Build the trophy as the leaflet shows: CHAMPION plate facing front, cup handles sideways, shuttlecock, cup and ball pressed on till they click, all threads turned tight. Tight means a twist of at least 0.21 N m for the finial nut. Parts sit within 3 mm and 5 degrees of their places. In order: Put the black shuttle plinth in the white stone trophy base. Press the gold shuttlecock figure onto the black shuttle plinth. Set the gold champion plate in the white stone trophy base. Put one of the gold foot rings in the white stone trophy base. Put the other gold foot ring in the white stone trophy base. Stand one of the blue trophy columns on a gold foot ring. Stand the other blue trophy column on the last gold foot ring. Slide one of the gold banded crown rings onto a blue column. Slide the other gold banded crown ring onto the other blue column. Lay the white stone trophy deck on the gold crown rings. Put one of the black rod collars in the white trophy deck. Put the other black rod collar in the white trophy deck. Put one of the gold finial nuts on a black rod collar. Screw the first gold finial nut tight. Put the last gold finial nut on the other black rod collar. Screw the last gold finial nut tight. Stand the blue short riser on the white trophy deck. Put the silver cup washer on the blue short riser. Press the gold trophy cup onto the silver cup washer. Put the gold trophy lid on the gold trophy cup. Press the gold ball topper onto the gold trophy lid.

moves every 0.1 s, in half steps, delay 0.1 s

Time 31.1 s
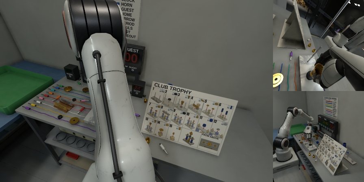C538 R473630375501600498556498417029t522541676i534590678m509592678r486561579l469559572e485519317

R501510497
R501510497
R501512497
R501512497
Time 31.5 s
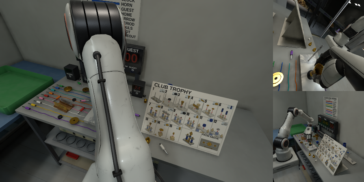C538 R473633375501600498556498417029t522541676i534590678m509592678r486561579l469559572e484520318

R501512497
R501512497
R501516497
R501516497500500500500
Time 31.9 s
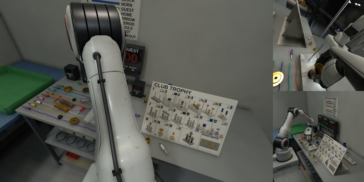C538 R473635375501600498555498417029t522541676i534590678m509592677r486561579l469559572e484520318

hold
hold
R501504497
R501498497
R501494497
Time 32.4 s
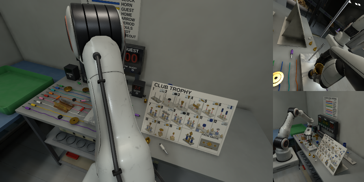C538 R473635375501600498555498417028t522542676i534590677m509592677r486561579l469559572e484521318

R501492497
R501490497
R501488497
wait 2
R501494497
R501500497t502530490i497485495m499485494
Rt501510498i499495499m500495499
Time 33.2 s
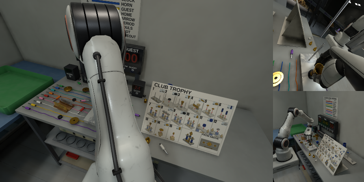C538 R473635375501600498555498417028t522542676i534590678m509592677r486561579l469559572e484520318

Rt500499500i500501500m500501500
R501498497t500499500i500501500
Rt500498500i500502500m500502500
R501498497t500498500i500502500m500502500
Rt500494500i500506500m500505500r500499502l500499502
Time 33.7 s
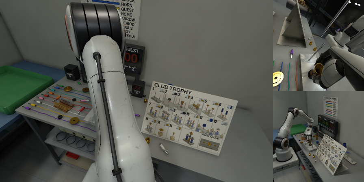C538 R473635375501600498555498417034t522539676i535593678m508595678r486561579l469559572e484520318

Rt499489500i499512500m500511500
Rt499486500i499515500m500515500r500497508l501497507
Rm500510500r500498506l501498504
Rr500496506l501498508
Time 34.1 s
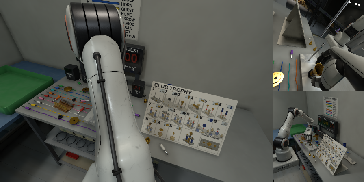C538 R473635375501600498555498417059t521527676i534606678m509608678r486558585l469557577e484520318

Rr500498505
R502494499l501499506
R502480499r500500503
R501462497r500501502
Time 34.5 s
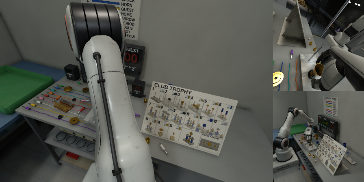C538 R473635376501600498556498417065t521523676i534609678m509610678r486556591l470555584e484520318

R501444497r500501502
R501430497r500501502
R501420497
R501412497
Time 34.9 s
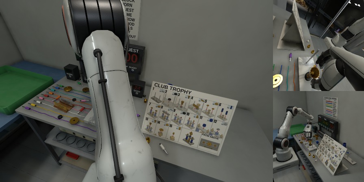C538 R473622375500600499556499417065t521523676i534609678m509610678r486557593l470555585e486517314

R501416497
R501424497
R501438497
R500450500
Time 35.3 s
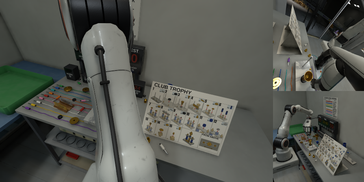C538 R473604375500600499556499417065t521523676i534609678m509610678r486557594l470555585e488512309

R501474497
R501492497
hold
hold
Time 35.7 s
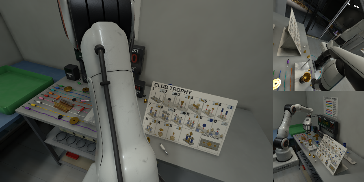C538 R473599375501600498556498417065t521523676i534609678m509610678r486557594l470555585e488511308

B501504500
B501516500
B501532500
B501545501
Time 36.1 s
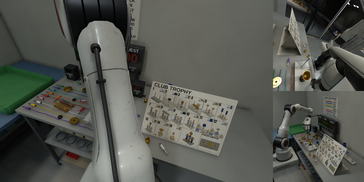C538 R470599377500600498556499417065t521523676i534609678m509610678r486557594l470555585e486511309

B501550501
B501548501
B501540501
B501525500
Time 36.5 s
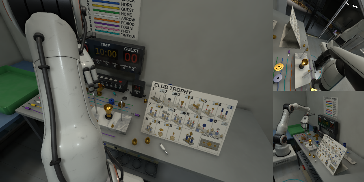C538 R448599383501600498556498417065t521523676i534609678m509610678r486557594l470555585e466511315

B500509500
hold
hold
hold
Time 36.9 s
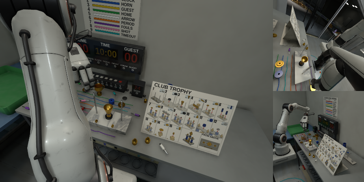C538 R445599384501600498556498417065t521523676i534609678m509610678r486557594l470555585e460511317

hold
hold
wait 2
Rt500498501i499504501m500498499
Rt500488502i497515502m499480489
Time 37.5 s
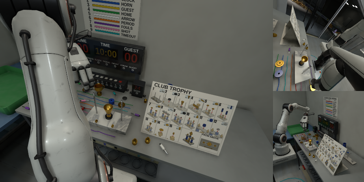C538 R444599384501600498556498417065t521523676i534609678m509610678r486557594l470555585e460511317

Rt500475501i493528501m498463467
Rt500468499i491528499m500458443
Rt500473497i491523496m502474441
Rm502489468
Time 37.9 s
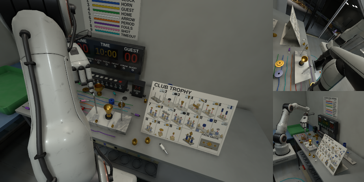C538 R444599384501600498556498417088t521494677i525640679m508566631r486557594l470555585e460511317

Rm500497489
Rm500500496
Rm500501495
R493498499500498500500t500508502i500490502
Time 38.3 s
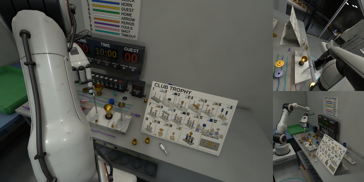C538 R444599384501600498556498417099t521485675i522648676m509561608r486557594l470555585e460511317

R470498501502494499500t500514502i500489502
R447500507503488497500t500513501
R424502509505482496500t500503500i500495500
R411506510505480496500t500501499
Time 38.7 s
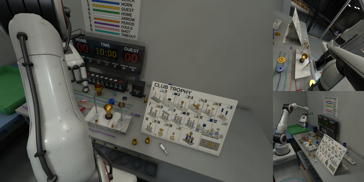C538 R436599386503600499561498421080t521498677i522637678m509562606r486557594l470555585e456513318

R408512511507478495500t500505501i500494501m500500499r500500499l500500499
R406520512507476497500t500499500i499500500m501500500r499500500l501500500
R408528511508476499500t500503500i500497500m501500500
R409540511508478499500t500513501i500487501m500500497r500501498l500501498
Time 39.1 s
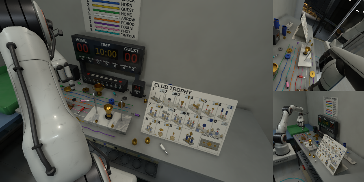C538 R415603389506600504574498433078t521499677i521633679m509562605r486557593l470555584e444521322

R419554509508478499500t501527501i501474501m500499495r500500496l501500496
R430566509508476499500t500497499i500505499m499500501r500500501l500500501
R447574507508476499500l500500502
R460580503509478501500r500500503
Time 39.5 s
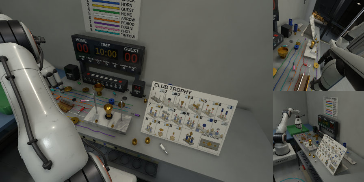C538 R398616392508599509584498446060t522511678i522622679m509561603r486557592l470555583e431533324

R477574503507480501500
R489564500505484502500t500498500
R497550499505490502500
R501534497503494503500
